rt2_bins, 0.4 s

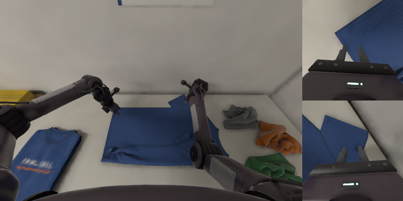R 665 -257 854, 33 4 -94, 78 -58 25, 35. L 556 234 856, 16 -5 -99, -58 -81 -5, 38. Base. Head 0 50. Camera 134 1 1480, 64 0 -77, 0 -100 0

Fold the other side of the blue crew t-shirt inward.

0 136 130 130 148 125 74 173 137 133 129 135 136 70 168 128 128 128 128 128
